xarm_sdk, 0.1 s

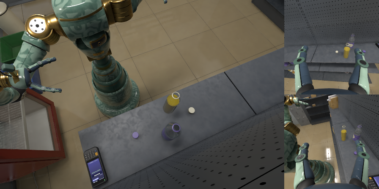R 352 -123 402, 5 95 -32, 99 -9 -11, 83, tips 0 -50 96, 0 49 97. L 217 332 425, 96 10 -25, 6 -98 -18, 83, tips 0 50 96, 0 -49 97. Camera 635 19 750, -35 15 -92, 40 92 0
right.set_servo_cartesian([352.3, -123.4, 402.3, -161.1, -70.2, 66.6])
right.set_gripper_position(850)
right.move_thumb(0.0, -49.5, 96.5)
right.move_index(0.0, 49.0, 96.9)
left.set_servo_cartesian([217.0, 331.9, 424.5, -144.2, -71.9, -31.1])
left.set_gripper_position(850)
left.move_thumb(0.0, 49.7, 96.4)
left.move_index(0.0, -49.4, 96.7)

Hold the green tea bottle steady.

right.set_servo_cartesian([352.8, -124.1, 379.6, -161.1, -70.3, 66.6])
left.set_servo_cartesian([217.6, 331.3, 403.0, -144.0, -71.9, -31.2])
